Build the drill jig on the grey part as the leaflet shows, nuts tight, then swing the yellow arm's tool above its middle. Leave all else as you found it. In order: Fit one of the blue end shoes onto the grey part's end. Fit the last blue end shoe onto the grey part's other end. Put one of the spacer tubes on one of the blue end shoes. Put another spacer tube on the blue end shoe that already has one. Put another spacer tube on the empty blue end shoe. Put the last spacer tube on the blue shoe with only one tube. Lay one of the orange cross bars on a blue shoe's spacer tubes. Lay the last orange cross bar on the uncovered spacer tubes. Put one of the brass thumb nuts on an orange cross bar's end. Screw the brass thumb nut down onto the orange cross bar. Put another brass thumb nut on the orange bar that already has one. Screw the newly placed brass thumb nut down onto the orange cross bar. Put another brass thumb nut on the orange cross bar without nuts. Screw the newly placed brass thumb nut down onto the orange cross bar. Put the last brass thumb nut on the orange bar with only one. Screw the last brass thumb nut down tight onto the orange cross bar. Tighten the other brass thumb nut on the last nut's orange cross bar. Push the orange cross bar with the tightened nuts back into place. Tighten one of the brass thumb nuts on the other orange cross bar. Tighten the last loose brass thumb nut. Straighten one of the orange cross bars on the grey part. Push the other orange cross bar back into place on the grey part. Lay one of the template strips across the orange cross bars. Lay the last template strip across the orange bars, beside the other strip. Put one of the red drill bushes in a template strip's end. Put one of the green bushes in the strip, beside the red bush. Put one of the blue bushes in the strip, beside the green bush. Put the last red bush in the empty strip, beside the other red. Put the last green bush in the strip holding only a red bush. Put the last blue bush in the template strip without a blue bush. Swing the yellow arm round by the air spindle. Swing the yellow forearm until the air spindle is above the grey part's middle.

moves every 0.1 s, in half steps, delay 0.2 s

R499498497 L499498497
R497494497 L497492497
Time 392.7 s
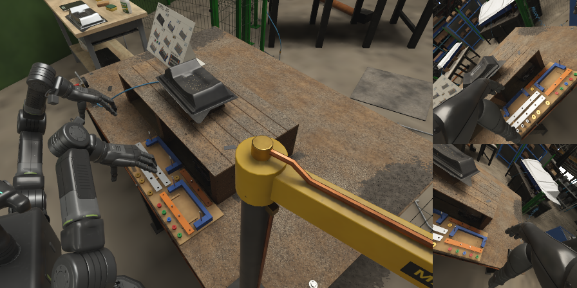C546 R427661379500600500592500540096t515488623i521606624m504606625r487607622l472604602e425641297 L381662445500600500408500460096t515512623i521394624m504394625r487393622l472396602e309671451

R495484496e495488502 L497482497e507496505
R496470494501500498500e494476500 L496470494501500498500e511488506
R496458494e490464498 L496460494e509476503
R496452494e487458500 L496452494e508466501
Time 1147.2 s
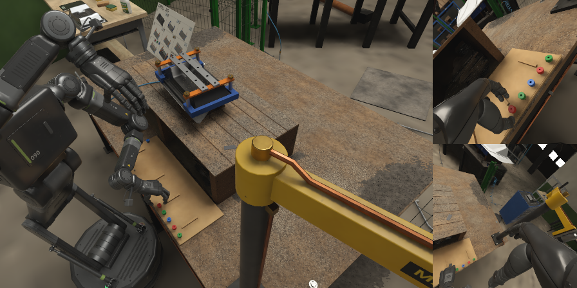C546 R431613399499600500594500466096t515488623i521606624m504606625r487607622l472604602e367593346 L420761413499600500403499475041t515481624i524425626m506425625r490460566l479461560e393711486

L497524501t500498500i500502500m500501500
L498526499t500491498i500505499m500503499r500500499l500500499
L498518499t500499500i500501500m500501500r500500501l501500500
L498506499r500500501
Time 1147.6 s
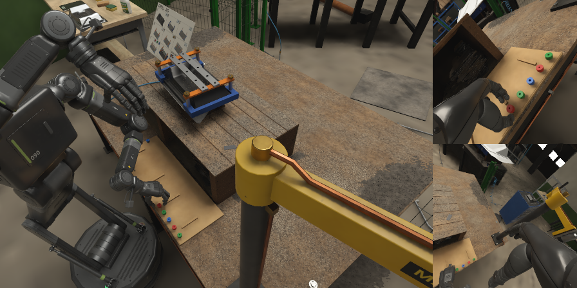C546 R431613399499600500594500466096t515488623i521606624m504606625r487607622l472604602e367593346 L420766414500600501403500475031t515475624i524431625m506429625r490460566l478461559e391712486

Li500498500
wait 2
Lt500495500i500504500m500505500
hold
Lt500495500i500504500m500505500
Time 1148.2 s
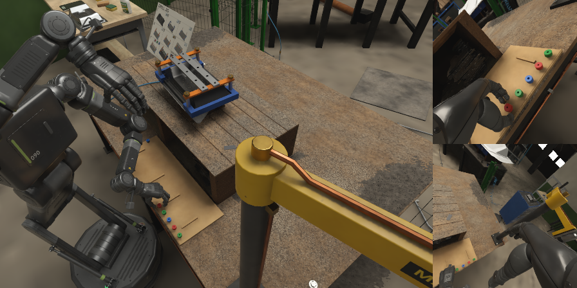C546 R431613399499600500594500466096t515488623i521606624m504606625r487607622l472604602e367593346 L420767414500600500403500475031t515476624i524430625m506430625r490460566l479461560e391712486

Lt500495500i500505500m500505500
Lm500505500
Lt499496500i500505500m500505500
Lt499496500i500505500m500505500
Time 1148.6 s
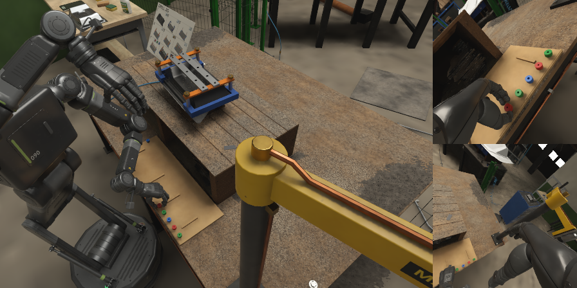C546 R431613399499600500594500466096t515488623i521606624m504606625r487607622l472604602e367593346 L420767414500600500403500475017t516469624i524437625m506438625r490460566l479461560e391712486

Lt499500500i500505500m500505500
Lt501495498i500501499m500501499r500500499
Lt502488496i499503498m500503498r500500497l500500498
Lt502482494i499505498m500505497
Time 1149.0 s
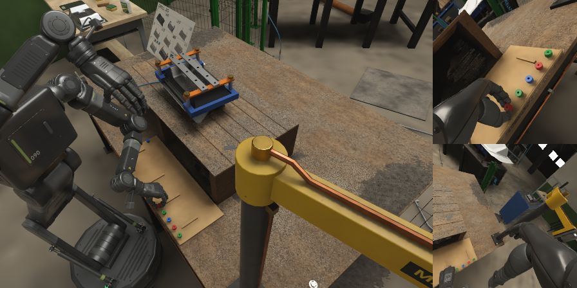C546 R431613399499600500594500466096t515488623i521606624m504606625r487607622l472604602e367593346 L420767414500600500403500475013t515469625i524441626m506442626r490460566l479461560e391712486

Li499507498m499507497r500500497l500500497
Lr500500497
Li498508497r500500497l501500498
Lt501487496r500500497l501499498
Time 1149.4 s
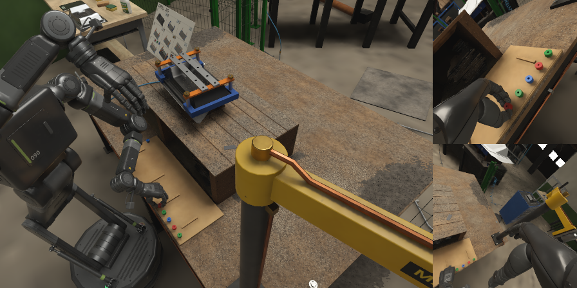C546 R431613399499600500594500466096t515488623i521606624m504606625r487607622l472604602e367593346 L420767414500600501403500475010t516465624i524440625m506441625r490460563l479461557e391712486

Lr500500497l500499498
hold
L498496499r500499497l500500498
L498490499
